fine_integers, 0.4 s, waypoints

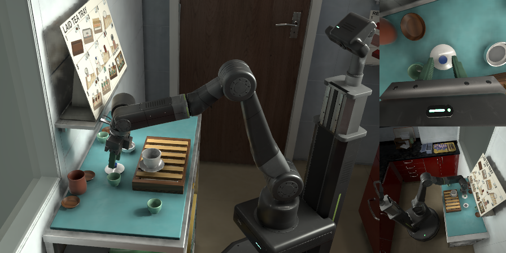R 582 -276 58, 16 -13 -98, -64 -77 0, 40. Base. Camera 884 890 927, -39 -76 -52, -90 44 2
58223,-27565,5767,28740,-10361,3058,3952,0,0,0

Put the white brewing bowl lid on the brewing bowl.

58268,-27659,4649,28740,-10362,3062,3976,2,2,0
